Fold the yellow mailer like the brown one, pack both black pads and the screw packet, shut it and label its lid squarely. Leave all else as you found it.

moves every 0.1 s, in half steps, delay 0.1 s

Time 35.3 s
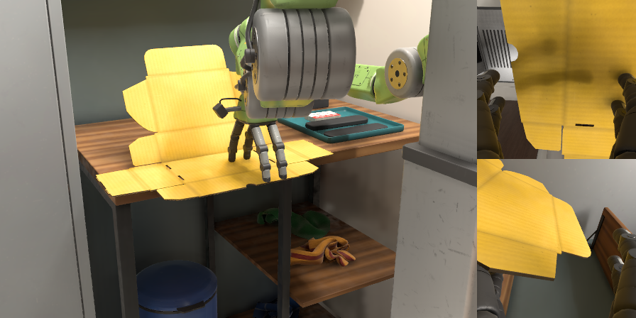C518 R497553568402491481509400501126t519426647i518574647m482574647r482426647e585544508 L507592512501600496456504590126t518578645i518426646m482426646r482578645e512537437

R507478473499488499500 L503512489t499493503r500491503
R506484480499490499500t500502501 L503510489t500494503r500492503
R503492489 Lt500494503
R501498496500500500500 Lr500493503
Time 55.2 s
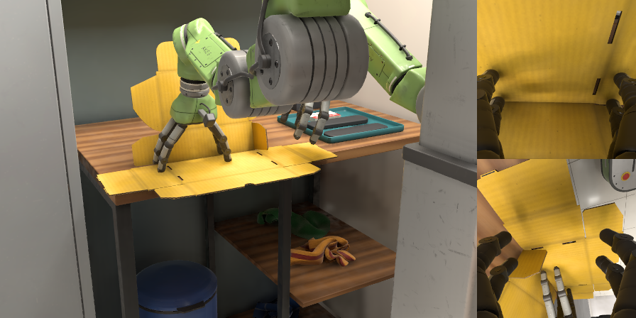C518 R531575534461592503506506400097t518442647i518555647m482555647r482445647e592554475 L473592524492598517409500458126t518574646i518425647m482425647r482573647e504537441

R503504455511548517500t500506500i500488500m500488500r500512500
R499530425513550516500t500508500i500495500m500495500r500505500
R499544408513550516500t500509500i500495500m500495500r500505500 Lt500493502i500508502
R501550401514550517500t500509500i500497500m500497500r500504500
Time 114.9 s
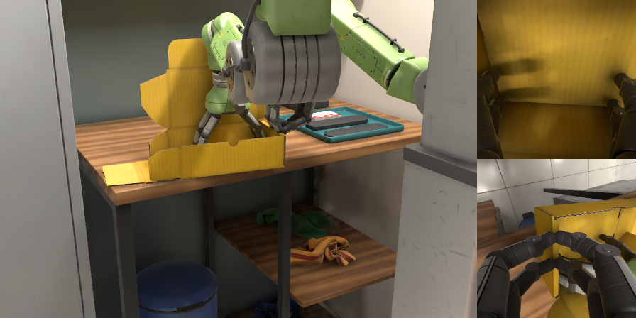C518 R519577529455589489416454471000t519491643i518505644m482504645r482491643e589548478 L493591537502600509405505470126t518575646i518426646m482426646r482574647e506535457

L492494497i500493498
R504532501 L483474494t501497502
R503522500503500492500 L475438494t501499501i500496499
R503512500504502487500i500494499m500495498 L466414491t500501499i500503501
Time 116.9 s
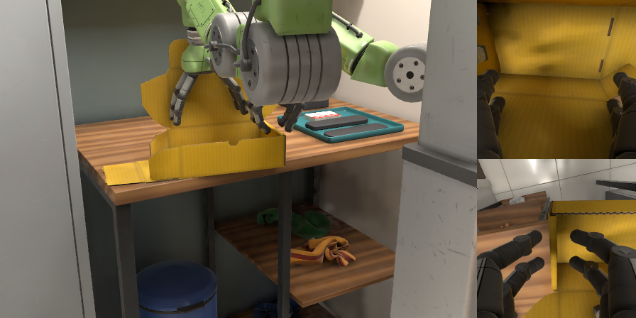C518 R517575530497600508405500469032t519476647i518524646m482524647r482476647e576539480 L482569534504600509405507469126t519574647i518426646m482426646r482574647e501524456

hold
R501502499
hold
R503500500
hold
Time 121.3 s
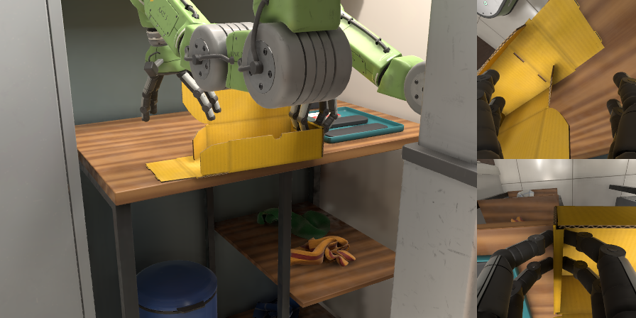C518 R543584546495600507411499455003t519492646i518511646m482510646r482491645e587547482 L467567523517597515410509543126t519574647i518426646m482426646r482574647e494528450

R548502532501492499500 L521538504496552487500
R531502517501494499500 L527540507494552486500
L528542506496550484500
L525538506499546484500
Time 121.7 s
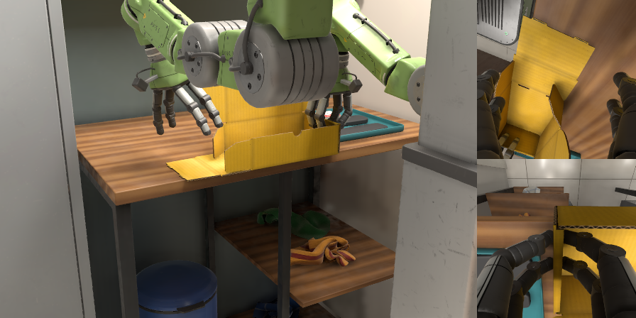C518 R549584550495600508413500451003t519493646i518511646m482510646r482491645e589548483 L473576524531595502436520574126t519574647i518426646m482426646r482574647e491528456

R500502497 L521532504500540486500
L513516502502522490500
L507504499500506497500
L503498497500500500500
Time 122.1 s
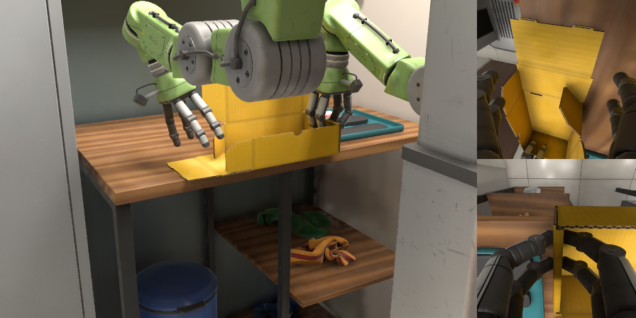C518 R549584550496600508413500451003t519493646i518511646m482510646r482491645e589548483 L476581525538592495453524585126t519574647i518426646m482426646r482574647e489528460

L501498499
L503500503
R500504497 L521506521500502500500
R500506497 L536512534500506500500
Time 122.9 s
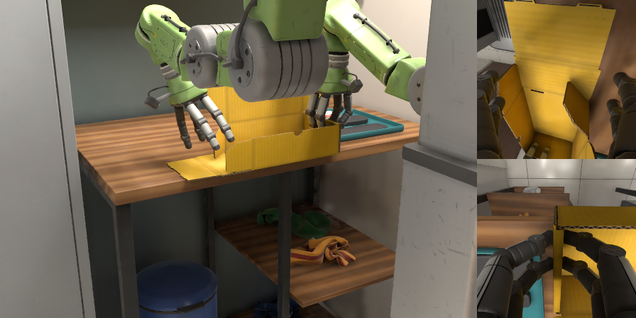C518 R549584550495600508413500451003t519493646i518511646m482510646r482491645e589548483 L482583524537593495455523586126t519574647i518426646m482426646r482574647e493530458

L530508454510500510500
L540512461513502516500
L550514474514502520500
L557514486514502523500
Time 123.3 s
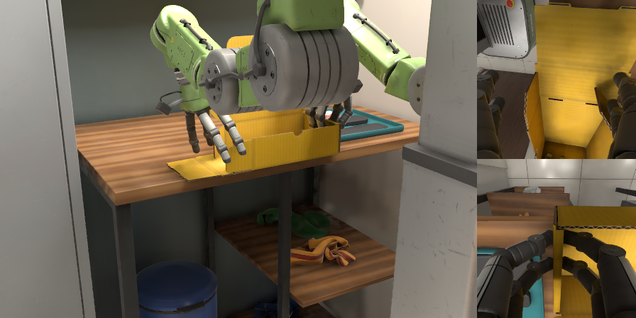C518 R549584550495600508413500451003t519493646i518511646m482510646r482491645e589548483 L489585515526596504453509588126t519574647i518426646m482426646r482574646e502539443

L558510502504502527500
L558508516495500530500
L552508530493500524500
L543508539493500515500
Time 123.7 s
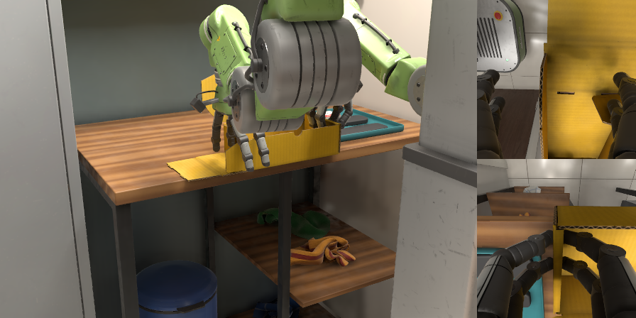C518 R549584550495600508413500451003t519493646i518511646m482510646r482491645e589548483 L501587518506600504453499588126t519574647i518426646m482426646r482575646e509542442

L531508543494502508500r500499501
L521506541
L510502524
Lr500500499
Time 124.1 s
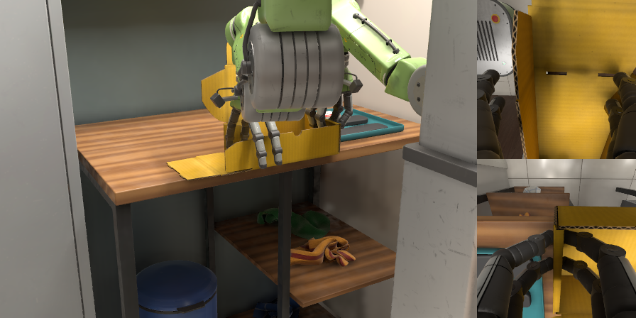C518 R549584551495600508413500451003t519493646i518512646m482510646r482491645e589548483 L506589526503600501454500589126t519574647i518426646m482426646r482573648e511540450

L500498500
Lr500502499
hold
Lr500503499
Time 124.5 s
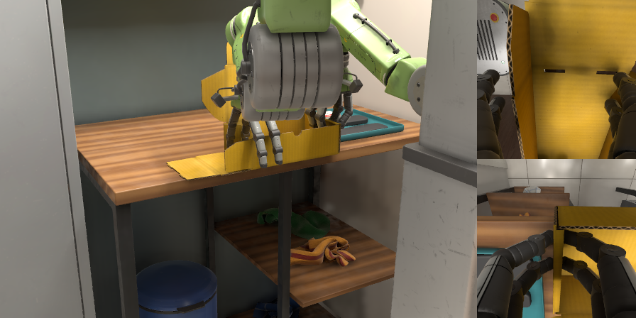C518 R549584551495600508413500451003t519493646i518512646m482510646r482491645e589548483 L506589526503600502454500589126t519574647i518426646m482426646r482572647e511540450

hold
Rt499523487m500465479r500533479 Lr500503499
hold
hold
Lr500502499
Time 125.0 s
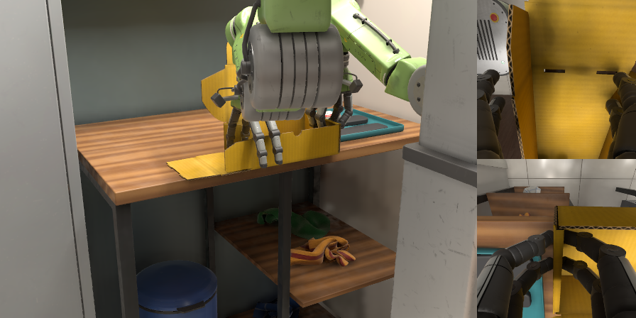C518 R549584550495600508413500451003t518493646i518511646m482510646r482491645e589548483 L506589526503600502454500589126t519574647i518426646m482426646r482574647e511540450

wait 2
Lr500503499
L500498497
L495496483
L486494463
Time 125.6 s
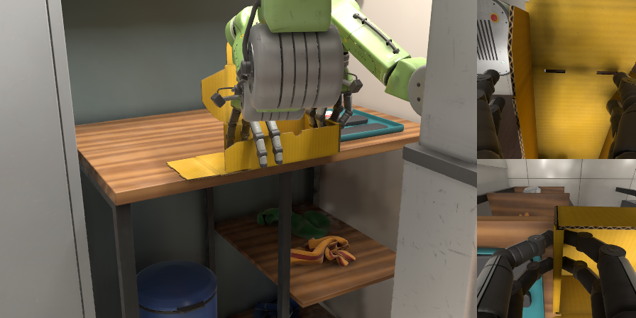C518 R549584551495600508413500451003t518493646i518511646m482510646r482491645e589548483 L505588525503600502454500589126t519574647i518426646m482426646r482575646e511540448

L474494453503500494500r500501499
L462492456507500485500r500500499
L452492466507498476500r500499500
Re500502500 L448492473507498470500e473504484
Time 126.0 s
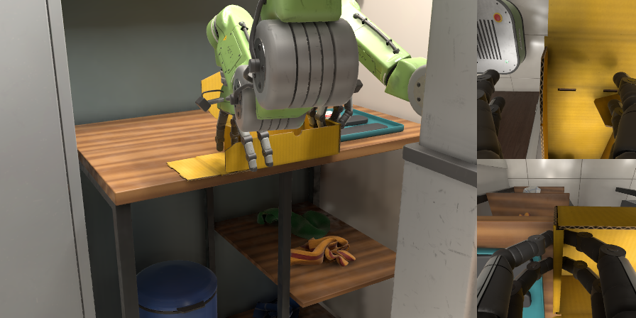C518 R549584550495600508413500451003t518493646i518511646m482510646r482491645e589548483 L497587516513599506453501588126t519574647i518426646m482426646r482575646e508542439

L462498464511498483500r500499501
L485508448514494503500
Rt500523487i500464478 L498514426518490519500
L498516412522488523500
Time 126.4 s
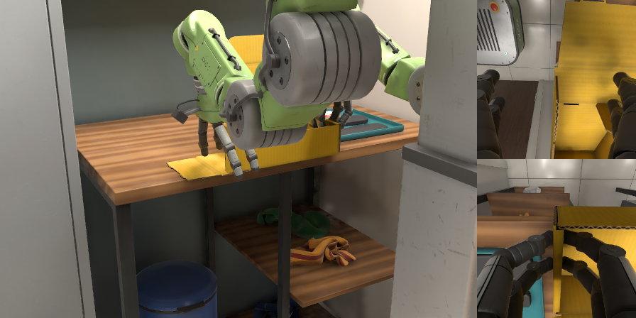C518 R549584551495600508413500451003t518492646i518511646m482510646r482491645e589548483 L492588505515597518450492586126t519574647i518426646m482426646r482574646e510547425

L501516407522492520500
L507516410518498519500
L512514424508506511500
L516510445500514503500
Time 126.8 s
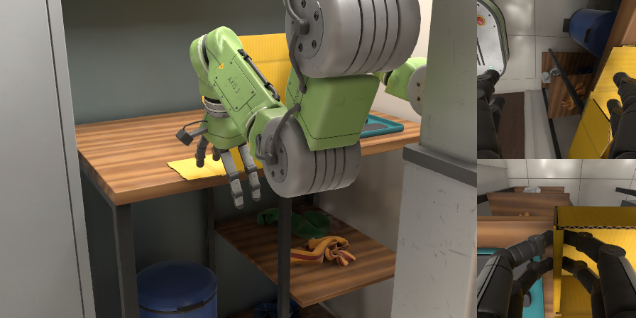C518 R549584550495600508413500451003t519492646i518511646m482510646r482491645e589548483 L493591486502595531450474583126t519574647i518426646m482426646r482574647e521551399

L512504472497512500500
L504502490
L501500499
L501500501499500499500
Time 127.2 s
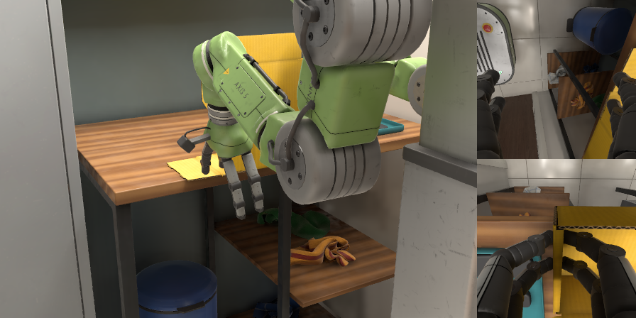C518 R549584551495600508413500451003t519492646i518511646m482510646r482491645e589548483 L494592483504595530455475586126t519574647i518426646m482426646r482574647e523550396

hold
hold
L520500506
L537502515
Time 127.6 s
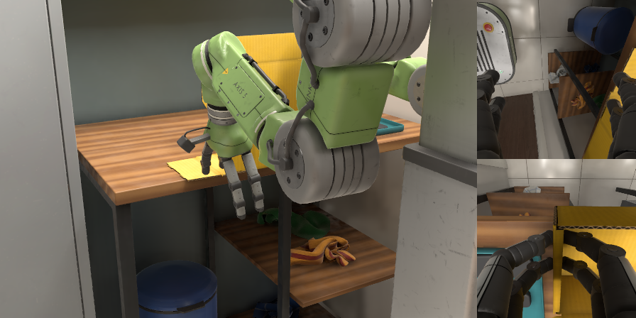C518 R549584551495600508413500451003t519492646i518511646m482510646r482491645e589548483 L496592483504595529455476586126t519574647i518426646m482426646r482574647e522550396

L535502522
L522502526
L500500534500502500500
L480498542
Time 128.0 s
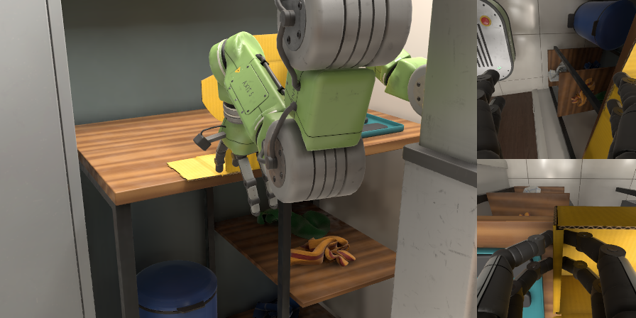C518 R549584550495600508413500451003t519492646i518511646m482510646r482491645e589548483 L500593489504596529455476586126t519574647i518426646m482426646r482574647e519551399

L480496548
L491496551500500497500
L505494551499500493500
L518494547497502489500r500502499
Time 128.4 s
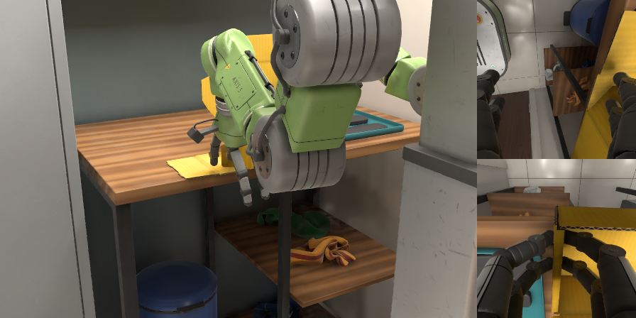C518 R549584551496600508413500451003t519493646i518511646m482509646r482490646e589548483 L498592500507596528455478586126t519574647i518426646m482426646r482572647e515552411

L531494540494502486500
L542492534493502484500r500503499
L549490525486502486500r500503499
L552488513482502487500
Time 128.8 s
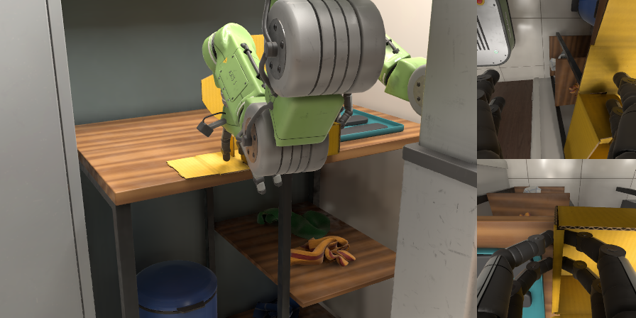C518 R549584551496600508413500451003t519492646i518511646m482509646r482491646e589548483 L507591507518596521454489588126t519574647i518426646m482426646r482575646e512549421

L549488502479500487500
L544490493480500488500
L527494493487502493500r500499500
L510498496r500498500
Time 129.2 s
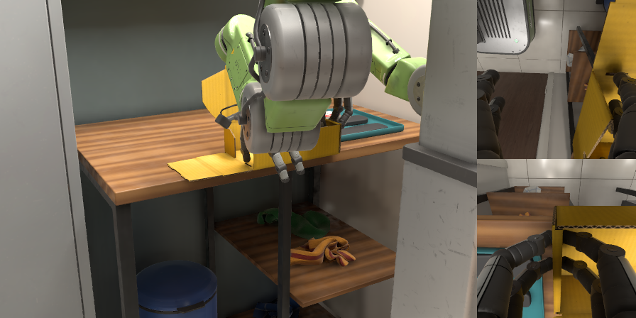C518 R549584551495600508413500450003t519492646i518511646m482510646r482491646e589548483 L515589507525597508454504589126t519574647i518426647m482426646r482576646e512545427

Lr500498501
L500500497500500500500r500498501
Lr500498501
L501500499r500497501
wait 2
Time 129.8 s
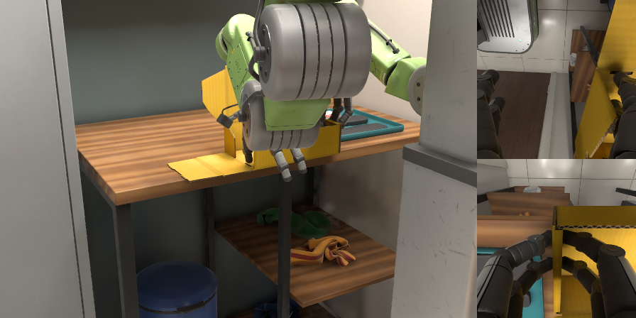C518 R549584551495600508413500450003t519492646i518511646m482510646r482491646e589548483 L515589506525596508454505589126t519574647i518426647m482426646r482575646e512545427

Lr500498501
hold
hold
Lr500498501
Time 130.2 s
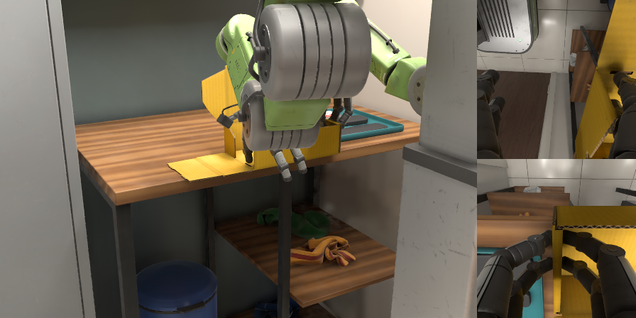C518 R549584551495600508413500450003t519492646i518511646m482510646r482491646e589548483 L515589506525596508454505589126t519574647i518426647m482426646r482574646e512545427

hold
hold
R500504497t500518491i500472484m500473485r500526485 L480506503511500506500
R500502497t500506497i500490496m500490496r500510496 L460510505520500512500
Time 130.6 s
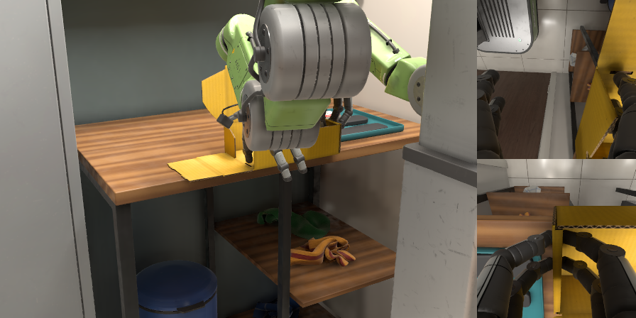C518 R549584551495600508413500450003t519492646i518511646m482510646r482491646e589548483 L514589507524597511454501589126t519574647i518426647m482426646r482573647e512546426

R499500496t500499500i500500501m500500501r500499500 L446510497522500514500r500499501
Rt500499500i500501500m500501500r500499500 L444508485524500516500
Rt500499500i500501500m500501500r500499500 L451506475518498516500r500501500
Rt500499499i500502499m500502499r500499499 L461504471510496516500t500497500i500503500m500503500r500498499
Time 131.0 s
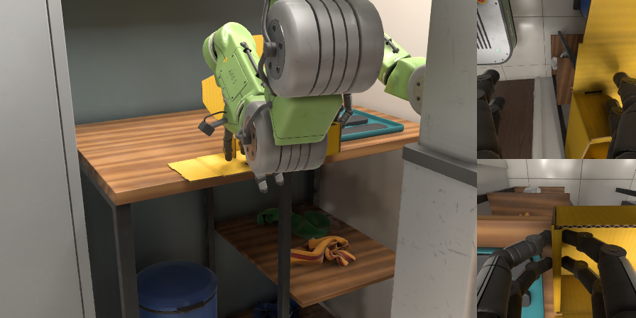C518 R549584550496600508413500451008t519489647i518513646m482512647r482488646e589548483 L502591505513596526455483587126t519574647i518426647m482426646r482573647e514551417

R496502499500502497500t500494499i500506499m500505499r500495499 L469494477507484510500t500492500i500509500m500509500r500493499
R490502501501502496500t500487499i500513500m500512499r500487500 L478484483508470503500t500489500i500512500m500512500r500490499
R489502503501500496500t500483500i500516501m500515500r500483501 L476476484510458499500t500490500i500511500m500511500r500489500
R489502503504500496500t500483501i500518501m500517501r500482501 L472472483514448497500t500492500i500511500m500511500r500489500
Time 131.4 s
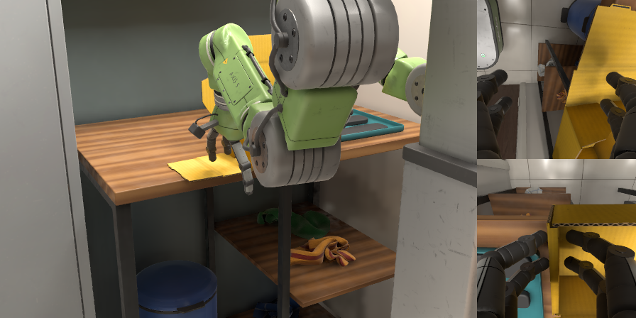C518 R548585551498600508413502451032t519476646i518524646m482522646r482477646e587548484 L495588501504594534438476575108t519562647i518438647m482439647r482562647e516551410

R490502501504502496500t500484500i500518500m500517500r500482500 L470470481517446497500t500494500i500511500m500511500r500488500
R490502501503502494500t500484500i500518500m500518500r500482500 L470470481517448495500t500495500i500511500m500511500r500489500
R489502503503502494500t500483500i500518500m500518500r500482500 L470474481520450495500t500494500i500511500m500511500r500489500
R486502503503502494500t500483500i500518500m500518500r500482500 L473482481523450495500t500493500i500511500m500512500r500488500
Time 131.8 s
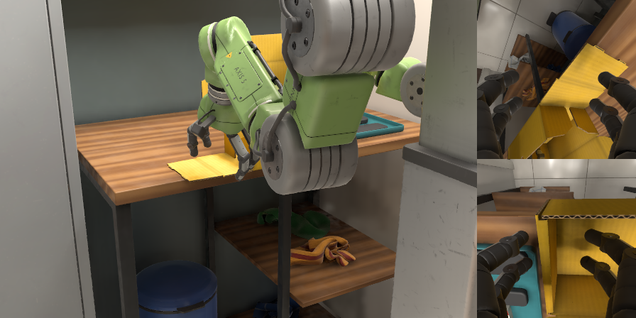C518 R545586552503599511412507452075t519455647i518546647m482544647r482455647e585548485 L488582498492589545414471541086t519554647i518452647m482452647r482548647e520550401

R489502503503502494500t500487500i500513500m500514500r500487500 L478502483526452495500t500492500i500511500m500512500r500488500
R489502503503502494500i500506500 L480524483530454493500t500491500i500512500m500512500r500488500
R487504501503502494500 L485542481533456493500t500491500i500512500m500512500r500488500
R489502503503502494500 L486552480537458495500t500491500i500512500m500512500r500488500
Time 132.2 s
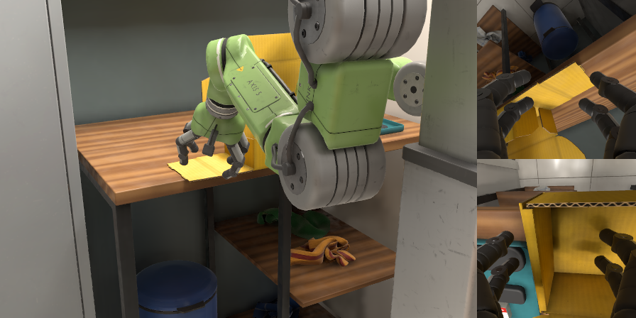C518 R543586553507599512412512454100t519442647i518558647m482557647r482443647e582547486 L483586495478579558404472502061t519543647i518466647m482467647r482534647e525550388

R489502503503500494500 L487554481541462493500t500490500i500511500m500507500r500489500
R489502503503500494500 L487556481541464491500t500488500i500506500m500506500r500494500
R490502501503502494500 L486556480541464491500t500487500i500504500m500504500r500496500
R490502501504502496500 L486556480543466489500t500496499i500506499m500506499r500494499
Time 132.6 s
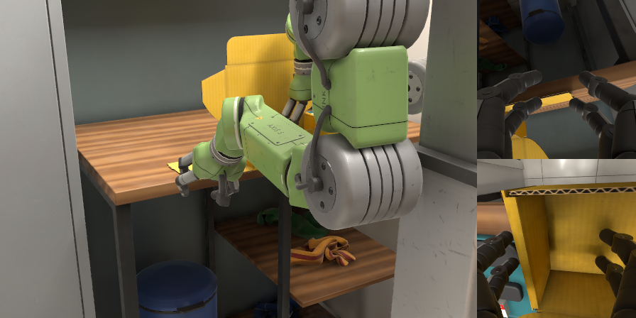C518 R540587554512598514412517455100t519442647i518558647m482557647r482442647e580547488 L479597491464561571407483467037t519529647i518476647m482476647r482524647e529549376

R490502501504500496500 L489550483538472490500t500490497i500517495m500517495r500484495
R491502503501500496500 L493540487531480492500t500496499i500503499m500503499r500497499
L497522494518490496500t500491498i500507498m500507498r500493498
Lt500501501i500491502m500491502r500509502
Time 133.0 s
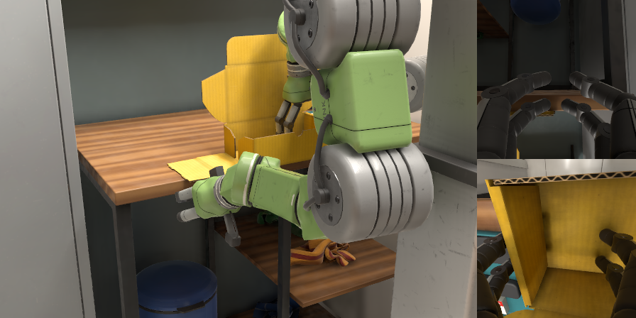C518 R538588554515598515413520456100t519442647i518558647m482558647r482442647e578546489 L477605489456547577413498452020t519521645i518485645m482485645r482515645e530551372

R501500499 Lr500508502
hold
R501500499 L500500500i500497501m500497501
R500508497 L491498514500498500500
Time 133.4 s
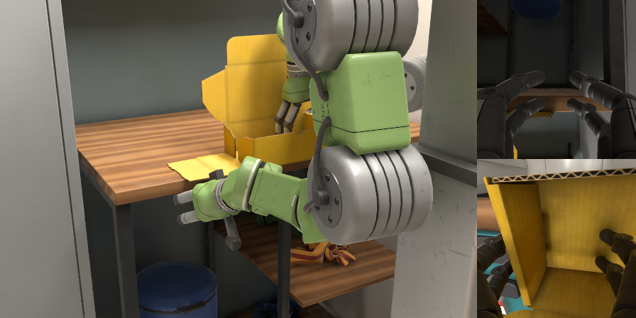C518 R538588554515598515413520456100t519442647i518558647m482558647r482442647e578546489 L477605489456547577413498451029t519523646i518477646m482477646r482522646e530551373

R501516496 L484496530
R503518497501498499500 L481496538500498500500
R503522497i500501500 L483496537
R504524496 L487484524
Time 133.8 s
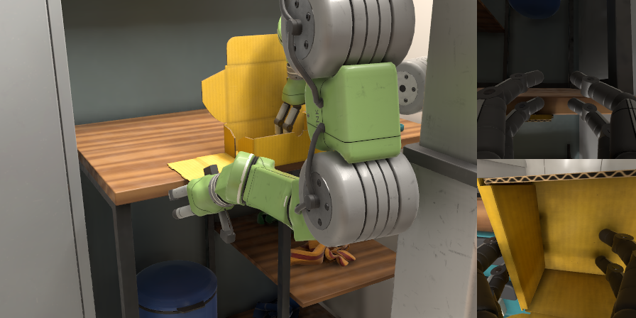C518 R538589554513598516413519455098t519442647i518557646m482558647r482442647e578547488 L473605496455546576413498450030t519523646i518477647m482477647r482523647e527555379

R506522497 L494472508499500501500
Ri500503501 L499464501497502503500
L499456501496504507500
Ri500504501 L500446506493508510500
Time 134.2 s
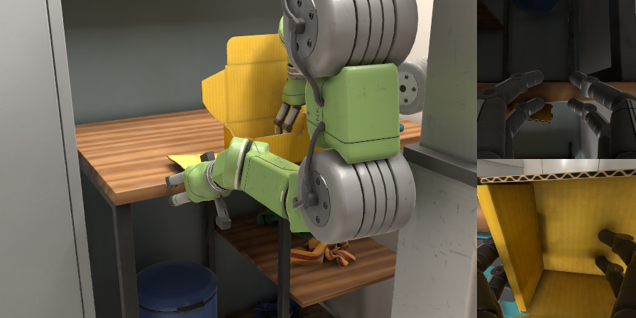C518 R538589554512598515413518455098t519442647i518556646m482558647r482442647e578547488 L472597497455547576413495452030t519523646i518477647m482477647r482523647e528554379

L504436513491512511500
Ri500505502 L505436523493516504500
L507442530493518493500
L510448535492520483500
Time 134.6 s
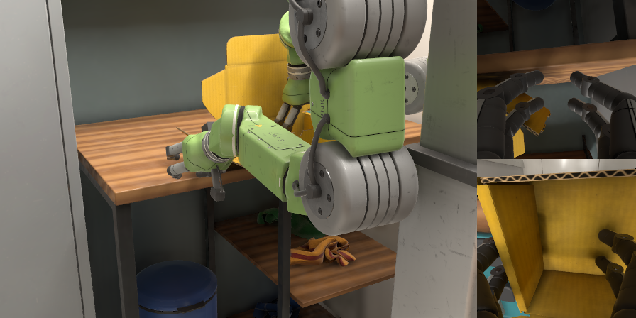C518 R538589554512598515413518455098t519442647i518556646m482558647r482442647e578547489 L474584501462550578408490462030t519523646i518477647m482477647r482523647e529552382

Ri500506501 L512454535489520474500
L514464531486514469500
L515472524485506467500
Ri500506500 L515478521482502467500
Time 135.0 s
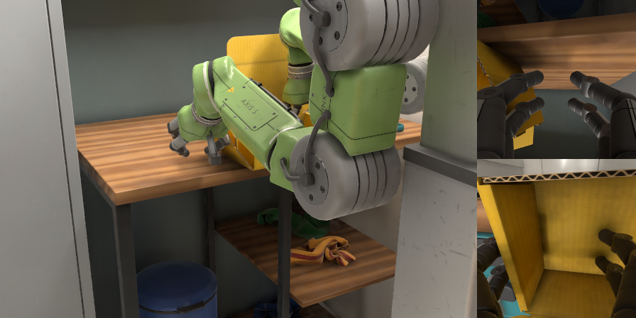C518 R538589554512598514413517455099t519442647i518557647m482558647r482442647e578547489 L477576507482563576404506472030t519523646i518477647m482477647r482523647e526553395

L515482521481502466500
Ri500507500 L514482523479504467500
L514482523476506470500
L514482523475506471500
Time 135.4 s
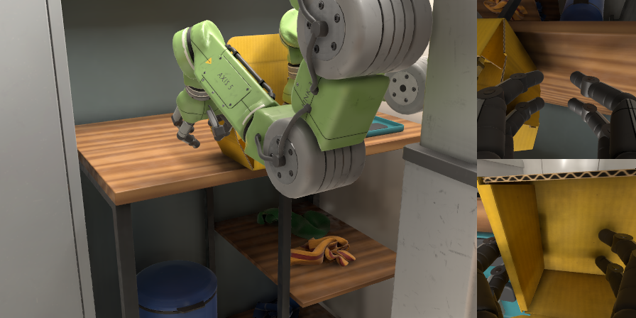C518 R538589554512598514413517455099t519442647i518557647m482558647r482442647e578547489 L481573511500576565407525472030t519523646i518477647m482477647r482523647e518550409

Ri500507500 L517484523475506471500
Ri500508500 L520486520475506471500
L522486520475506471500
L527486519475506471500
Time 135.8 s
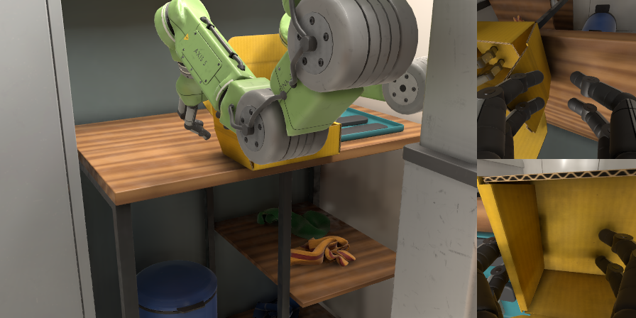C518 R538589554512598514413517454099t519442647i518557647m482558647r482442647e578547489 L486570515520585549413539470030t519523646i518477647m482478647r482523647e510544423

L531488520476504473500m500499500
L535492522479504473500
Ri500509500 L538498522485504476500i500499500
L541512524493502482500
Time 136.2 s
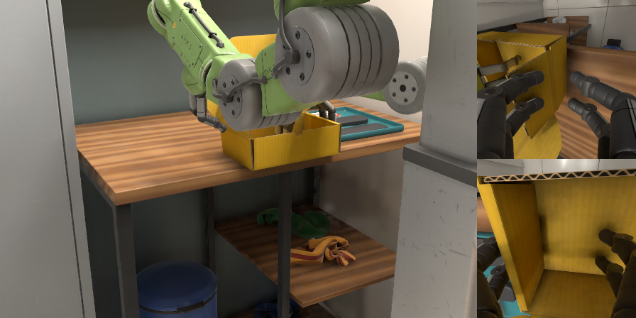C518 R538589554512598514413517454099t519442647i518557647m482558647r482442647e578547489 L494568519538585535420550465029t519523646i518478647m482477647r482523647e505537433

L541528524499502487500
L534540517502502490500
L523546512502500490500i500497501
L511534506500500494500
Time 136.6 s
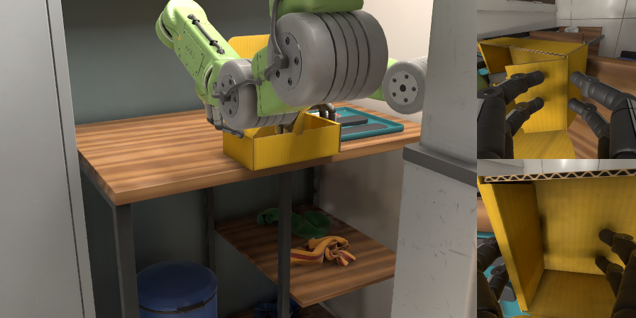C518 R538589554512598514413517454099t519442647i518557647m482558647r482442647e578547489 L502575523546582534425557466030t519523646i518477646m482477647r482523647e505540434

Ri500510500
Ri500510499
hold
R504516496t500497500i500513499m500503500r500497500 L501504501500500503500
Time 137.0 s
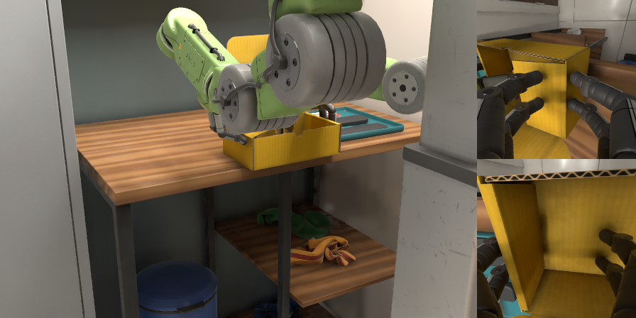C518 R538589554512598514413517454099t519442647i518558647m482558647r482442647e578547489 L502576524547581534425557466030t519523646i518477646m482477647r482523647e505540434

R503484494t500492500i500519498m500509500r500491500 L501514501493498510500
R501448496503500494500t500489500i500526495m500514500r500486500 L504522501487498518500
R496418499503500500500t500490501i500514498m500513500r500487500 L507528501484498524500
R489416497500500506500i500500501 L508530500483496528500i500501501
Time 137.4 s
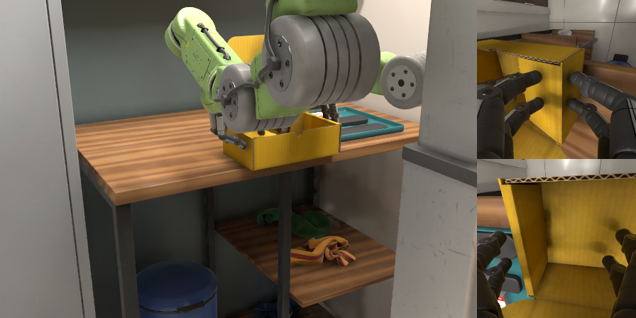C518 R538580554513598515413519454126t519430647i518582643m482572647r482428647e577542489 L502581524537589527420546461032t519523646i518475647m482477647r482523647e506540436

R472446497493498515500t500496500i500493503m500502500 L507530499484496530500i500502500
R455478500486498522500t500497499i500493502 L504528499487498524500i500503500
R449492502484498527500 L503520500491500514500i500504500m500501500
R446500499484498527500 Lt500498500i500502500r500497500
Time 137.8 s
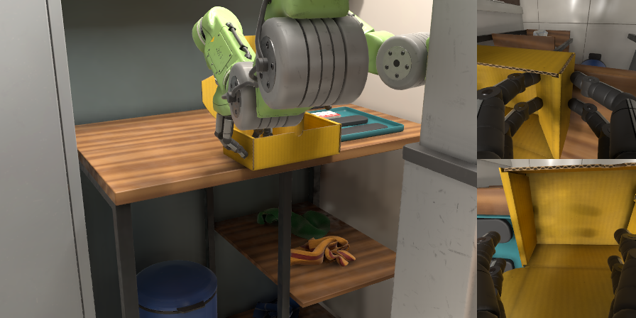C518 R529572554498600507412502453126t519426647i518574646m482574647r482426647e575536493 L503586524522596519415528456033t519523646i518475647m482476647r482523647e508540439

R444524485491498517500e493492501 L499502496500500503500t500495500m500501500r500499500e500504500
R444552471 L496500493t500496499i500508497m500506498r500494498e500504494
R456576470 L496500493501500501500t500488495i500524491m500521492r500480492
R473582481 L496498493503500503500t500479490i500536483m500534484r500469485
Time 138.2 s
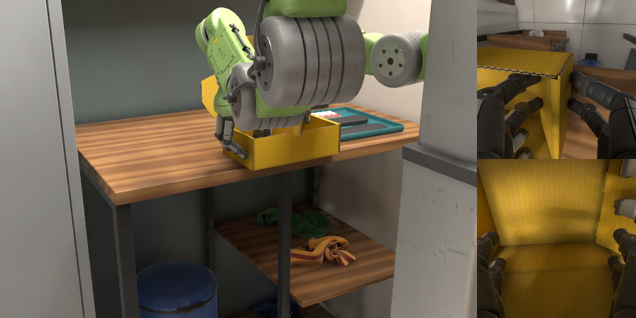C518 R517582550491600502413493452126t519426646i518574646m482574647r482426647e573538493 L502586523520596519414527456022t519518645i518480645m482481645r482518645e508541438

R489552491 L496496496t500478490i500533484m500531485r500468484
R499518496 L499496496501500501500t500481491i500528486m500527487r500471485
L499496496501500501500i500527487m500525487
L499496496503500503500
